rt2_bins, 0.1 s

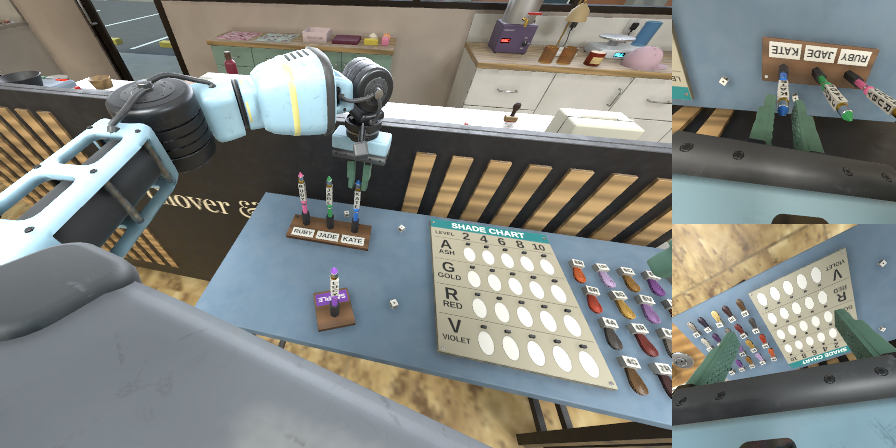R 399 -280 1180, 0 0 -100, 0 100 0, 110. L 590 158 1029, 0 0 -100, -5 100 0, 20. Base. Head 22 47. Camera 146 30 1387, 63 26 -73, 38 -92 0

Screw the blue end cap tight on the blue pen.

0 128 128 128 128 128 128 0 128 128 128 128 128 159 192 128 128 128 128 128
